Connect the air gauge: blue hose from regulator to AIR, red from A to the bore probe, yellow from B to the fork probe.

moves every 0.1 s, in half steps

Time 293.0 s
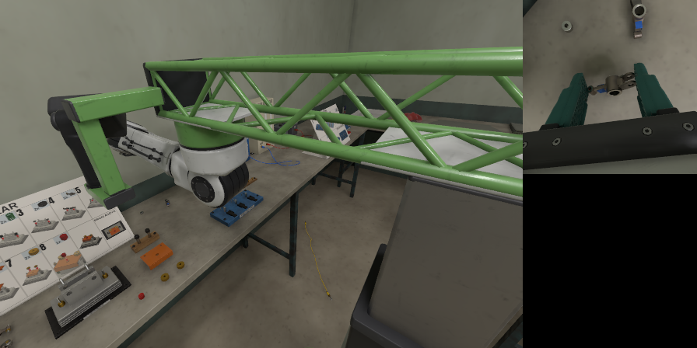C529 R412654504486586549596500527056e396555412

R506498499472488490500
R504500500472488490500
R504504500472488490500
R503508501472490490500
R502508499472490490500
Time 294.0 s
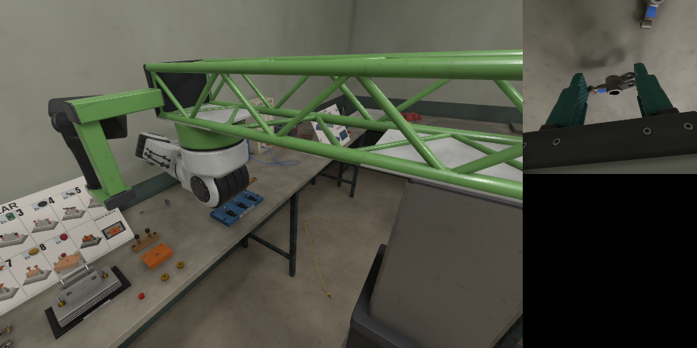C529 R413658503500600500589500545056e406570425

R502506499473490487500
R504506498475490486500
R504506500475492486500
R503504501478492489500
R504502500485494492500
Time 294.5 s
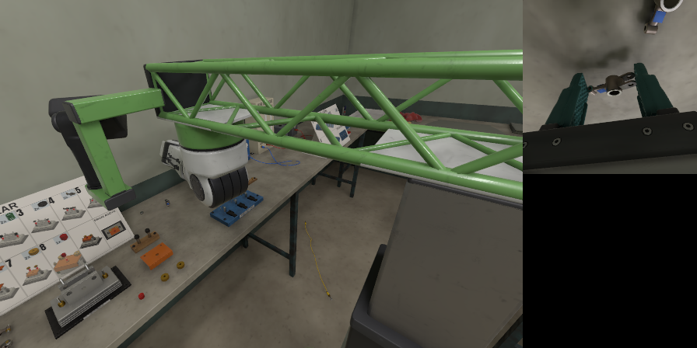C529 R414659504513597479585500552056e420581437

R502500499493496495500
hold
hold
hold
R499506498
R499514498
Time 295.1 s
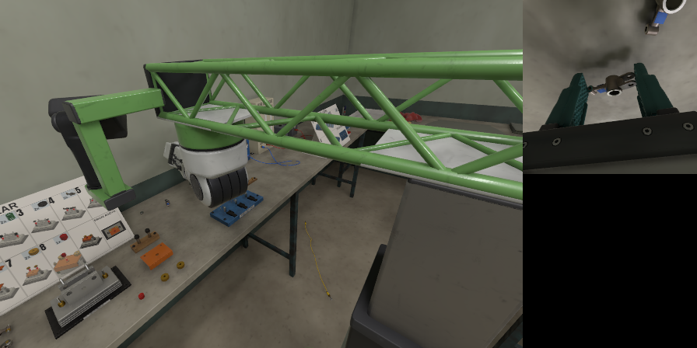C529 R414660503515596477585500553056e425584439

R500518500498500501500
R500516500
R500510500
R497502499500500500514
hold
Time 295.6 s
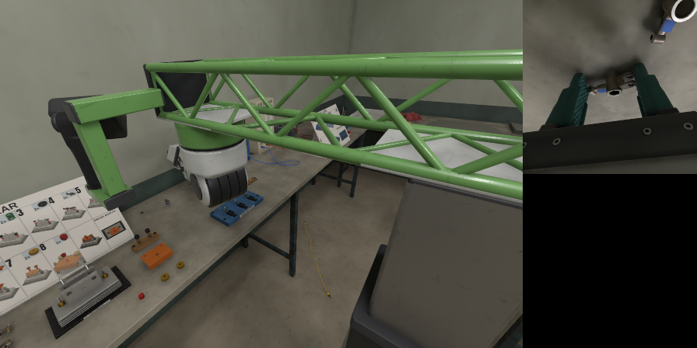C529 R414663503515596476585500553056e429587440

R502502499
hold
hold
hold
R503498501
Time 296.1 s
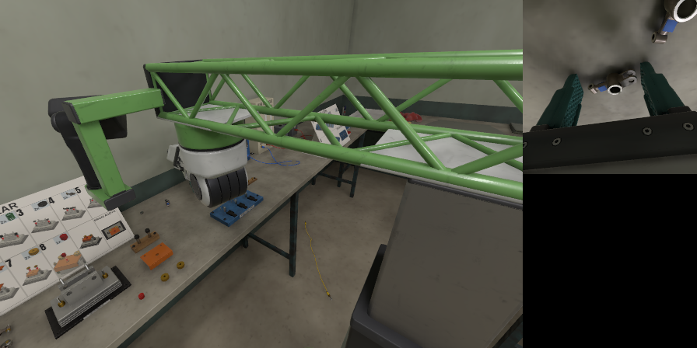C529 R414663503515596476585500553069e428587440

R503480501503502501500
R503460501504500503500
R501450497510500506500
R507456496516500509500
R506456494521500514500
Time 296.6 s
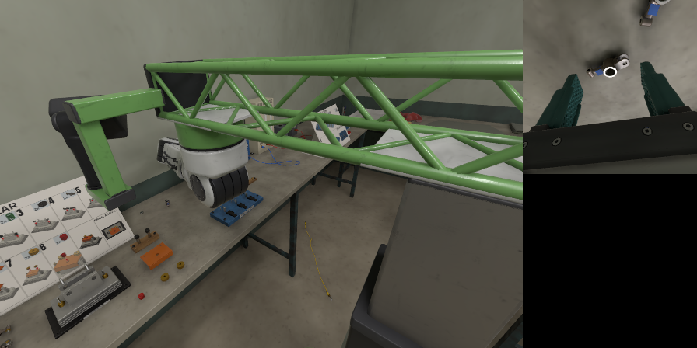C529 R415655503510598483585500553070e415576433

R509456495524500515500
R510458497525500514500
R509460495525500514500e459440458
R510464497521500514500e474444468
R508472498517500511500e485456481
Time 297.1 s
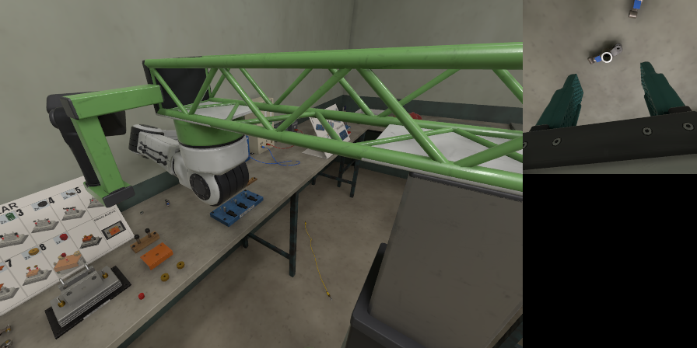C529 R417644502497600504585500553070e403560423

R505486497510500506500
hold
hold
R499500498
hold
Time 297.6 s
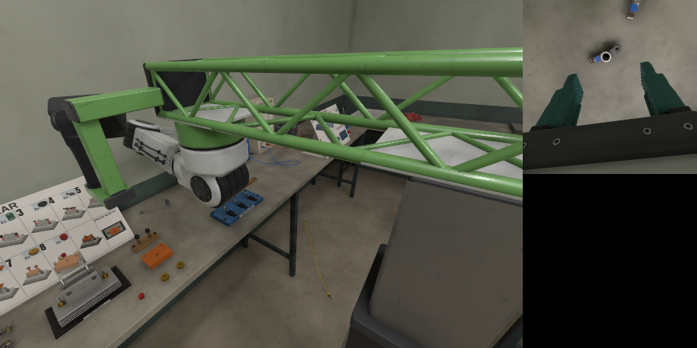C529 R417642502494599509585500553070e402557421

R501500493500498500460
R502500474506494503500
R500500450511488508500
R501500425517482511500
R503500412518480513500e473438442
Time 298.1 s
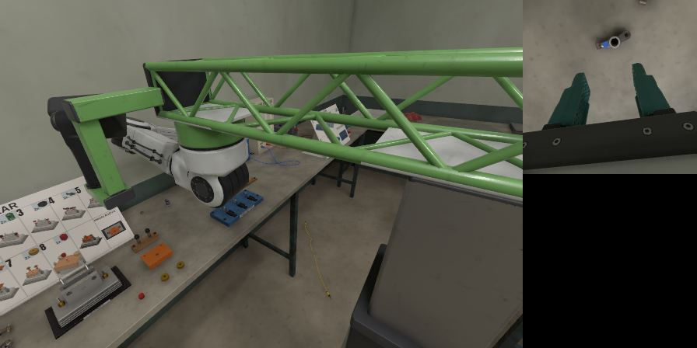C529 R418642493488598515581500559048e397552413

R503500421516482512500
R504500444512486510500
R500500470
hold
hold
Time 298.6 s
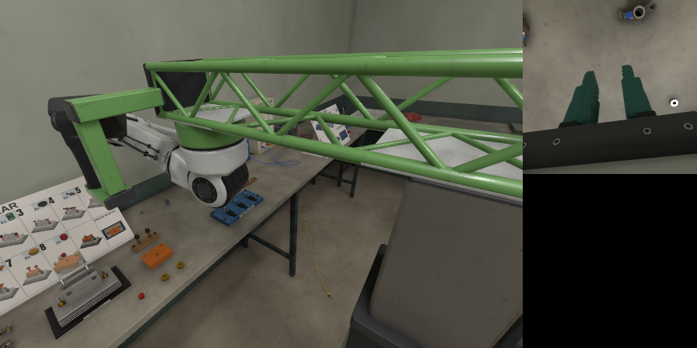C529 R418642480480595523574500567030e395543406

R503500501
hold
B500499500
B499496500
B498491500
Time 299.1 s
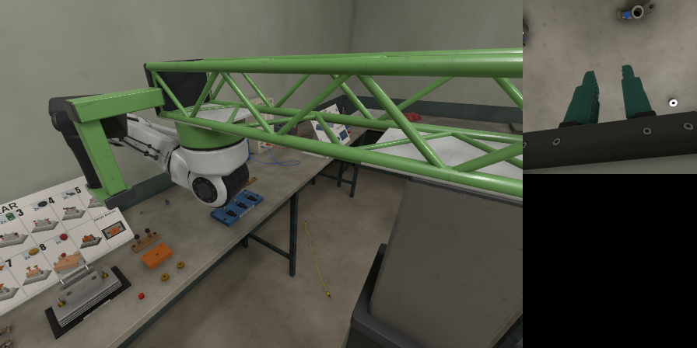C529 R419643481480595522574500567030e395543406

B497486500
B496481500
B495477500
B494473500
B493469500
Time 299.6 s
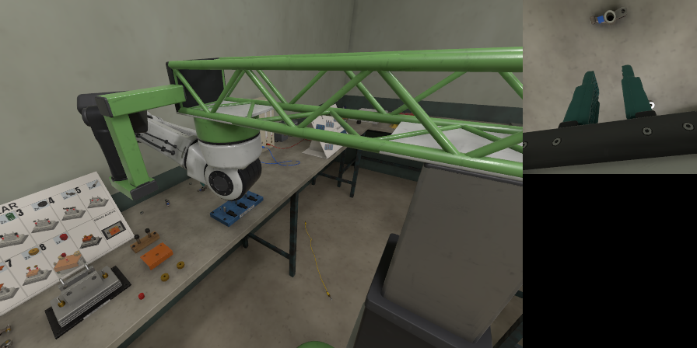C529 R427642488480595522574500567030e404543414

B492464500
B491460500
B490457501
B490454501
B490451500
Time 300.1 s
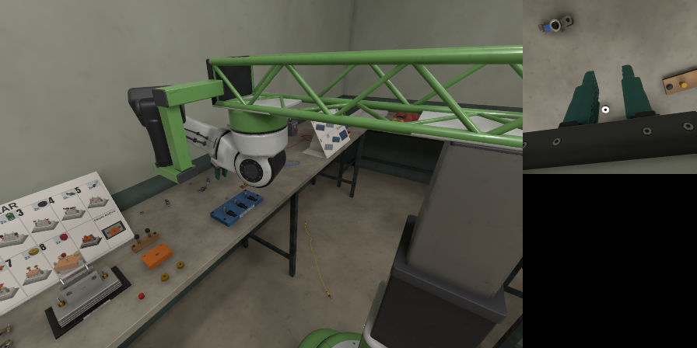C529 R445642502480595522574500567030e421543428

B489448500
B488446500
B487444500
B487443500
B487442500
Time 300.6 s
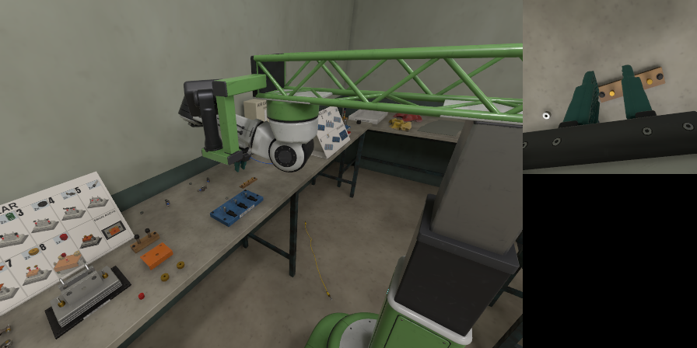C529 R468642522480595522574500567030e445543447

B487440500
B487440501
B487440501
B487440500
B487441500
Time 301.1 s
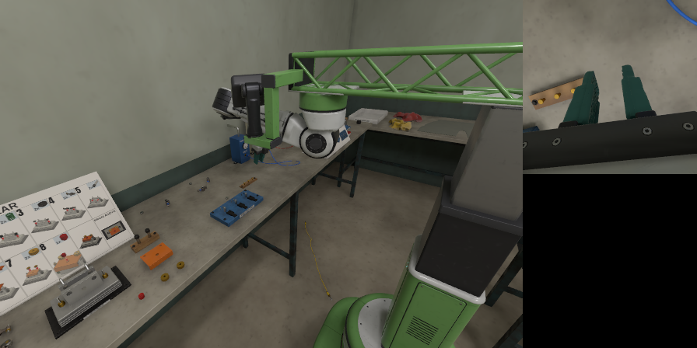C529 R493643543480595522574500567030e470543469

B487442500
B488443500
B488445500
B488448500
B489450500
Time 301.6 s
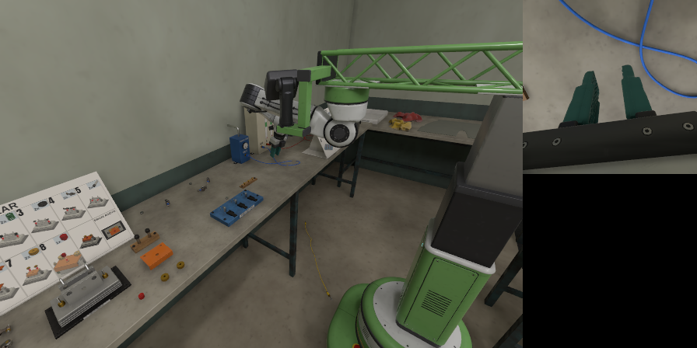C529 R517642563480595522574500567030e494543489

B490452500
B490455500
B491459501
B492463501
B493467500
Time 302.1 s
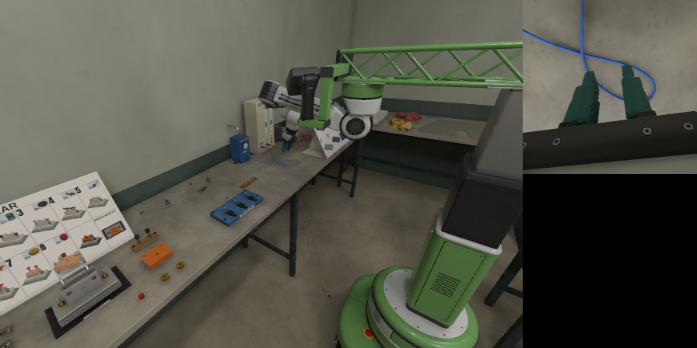C529 R535643578480595522574500567030e512543504

B493470500
B494474500
B496479500
B497484500
B497489500
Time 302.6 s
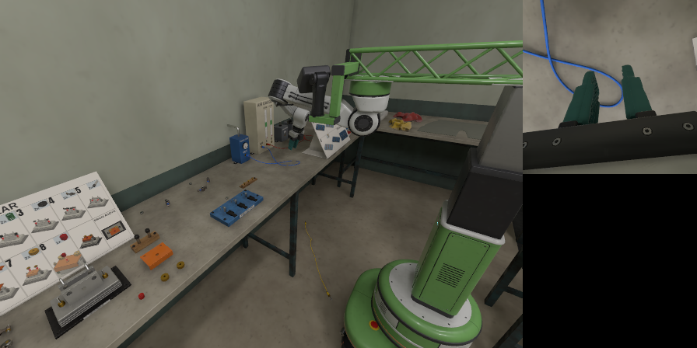C529 R545643587480595522574500567030e522543513

B498493500
hold
hold
hold
R504508478500492500500
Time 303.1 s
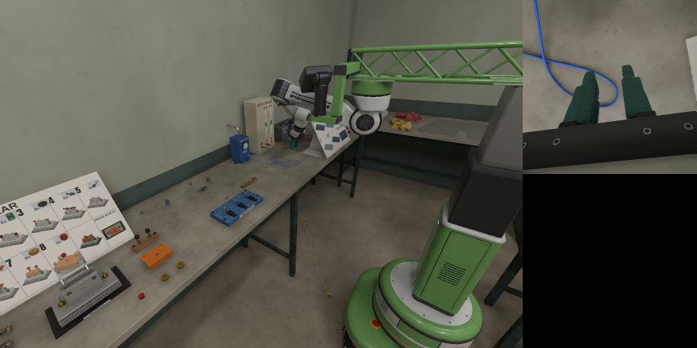C529 R547642588480595522574500567030e524543514

R508518451501482502500
R511530424501474502500
R514536408501468502500
R516540398501464502500e493502488
R517540396502462504500
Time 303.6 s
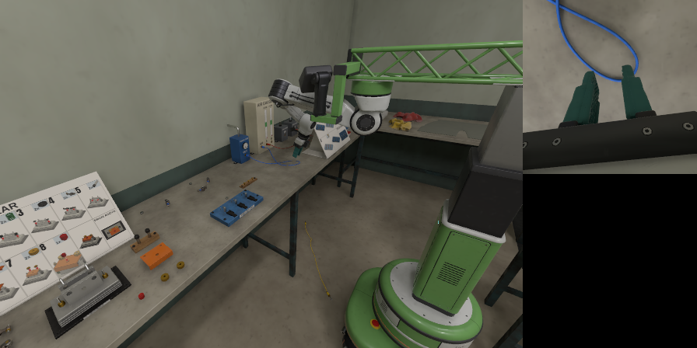C529 R550650569474595518556500583030e522543510

R517540396501462502500
R519540399501462502500
R520540406499462503500
R522538409499460503500
R524536413498460501500e491550496
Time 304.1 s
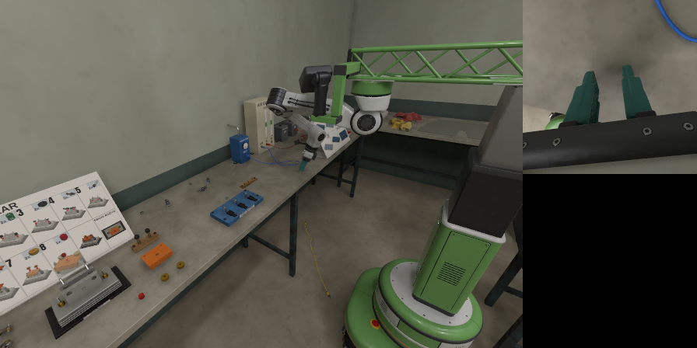C529 R555661543468594509525500597030e518553507

R526534421498462501500
R527534427498462501500
R539548416496462497500
R498500501501500502500
hold
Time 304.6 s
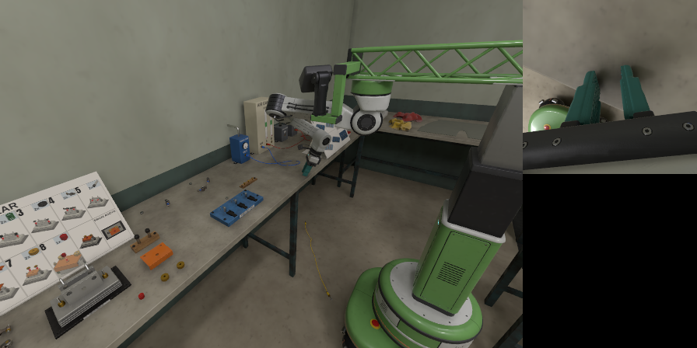C529 R557662535463593504507498600029e518557507

R497500504500500500494
R500500500
hold
R502498499500500500515
R514490497500496500505
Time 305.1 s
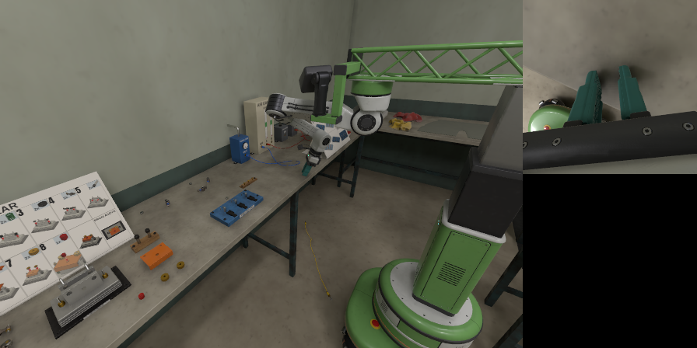C529 R557662535463593504507498600023e518557507

R532478487497492499500
R550472478497488499500
R555472471496484500500
R555488459495478498500
R551508450495474496500
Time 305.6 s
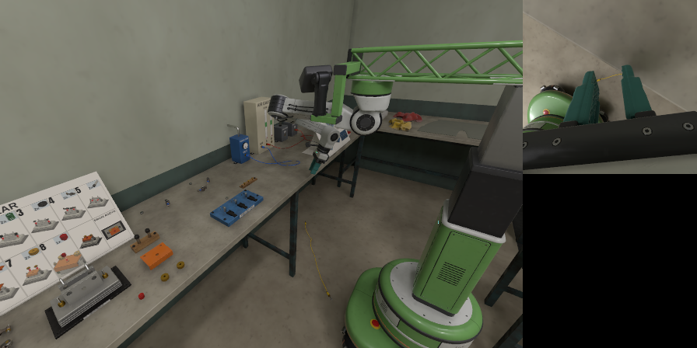C529 R568657528464593497495501600029e520561512

R540538440497470495500e503564505
R529564432499468494500
R520582428501468493500
R517586430501466493500
R522582439502464495500
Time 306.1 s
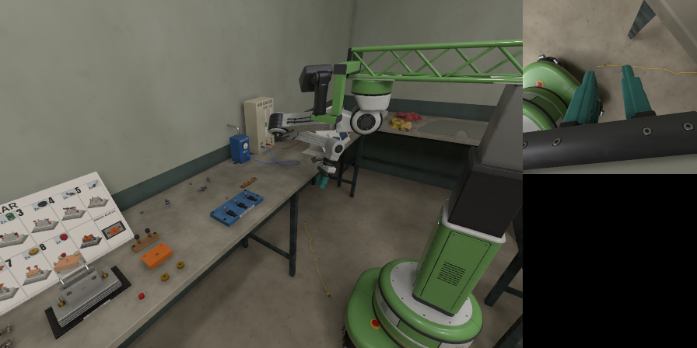C529 R575673511472595487467503594029e519581507

R530576450503462496500
R539564463503462496500
R549552476502462499500
R554542487500462500500
R558538494500462500500
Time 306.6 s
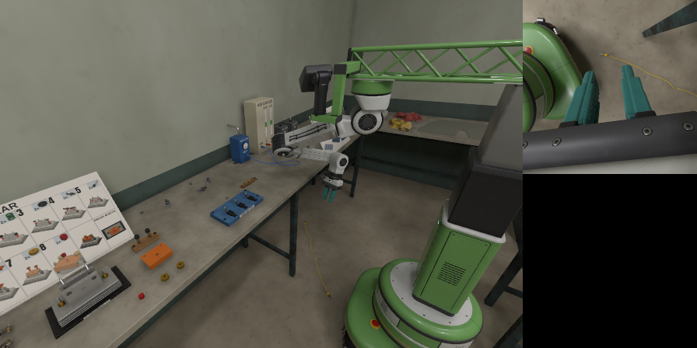C529 R585688503478596481440502580029e523603499

R559536496502462499500
R562534497503462501500
R560534497501462502500e539566493
R560536497500462500500
R560536497500462500500
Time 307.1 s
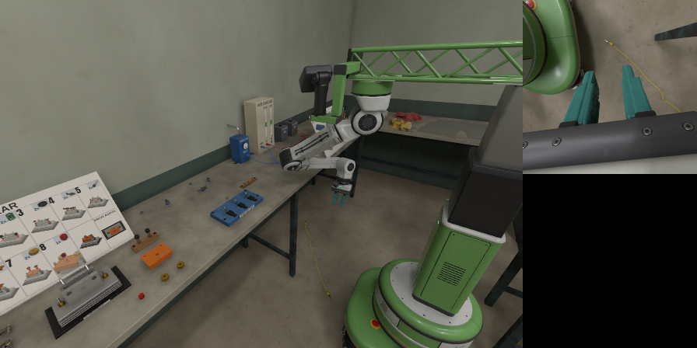C529 R602699502486596475414501551029e533621495

R560534497501462502500
R560536497501462502500
R559536496500462500500
R552544495496462500500
R542552493492464502500
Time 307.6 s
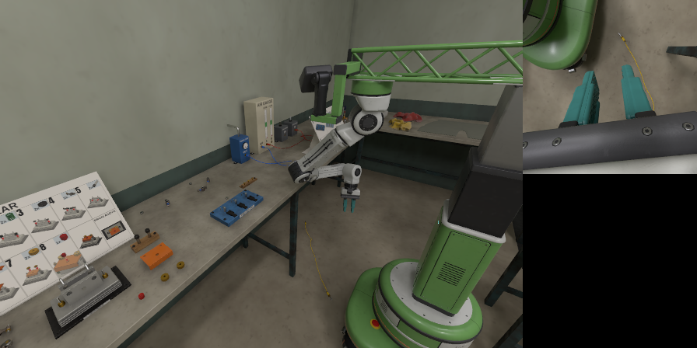C529 R617709501495595470402501519029e544635489

R524566490486466503500
R507576487480470501500
R492584486475474500500
R483586484471476497500
R478584484470476495500
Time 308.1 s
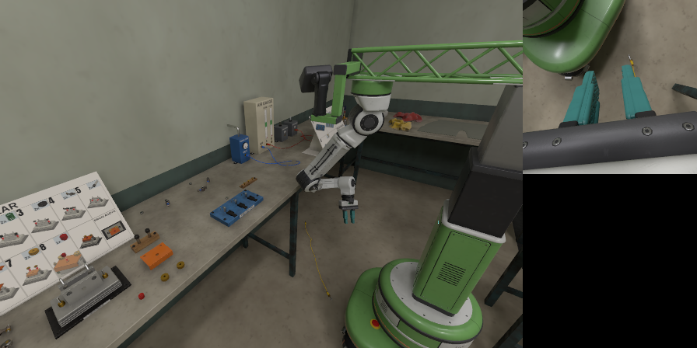C529 R618729497504588452400500493029e553643484

R478582484470478495500
R483570489478482496500
R488552490483486498500
R493528495490492498500
R497510499
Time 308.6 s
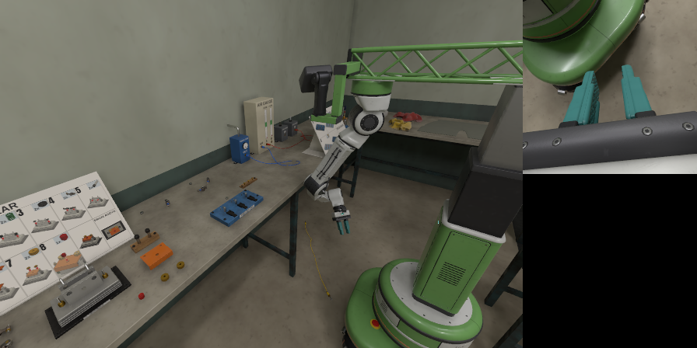C529 R614745495514576437402500478029e562648483

R498502501
R500500500
hold
R500500500
R500504500
R500510500e500510500
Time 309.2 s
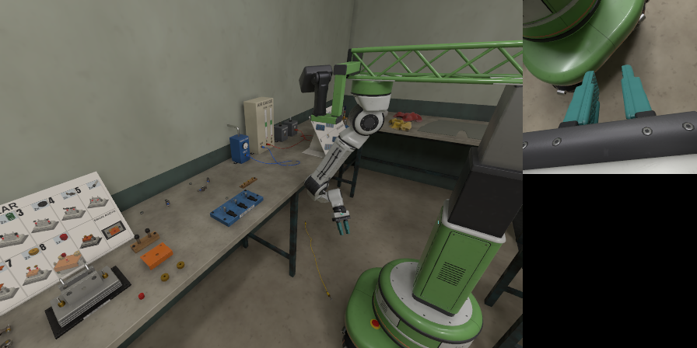C529 R614745495514577437402500478029e563649483

R500518500e497520499
R500526500e497528499
R500530500e499532498
R500536500e499538498
R500544500e500542500
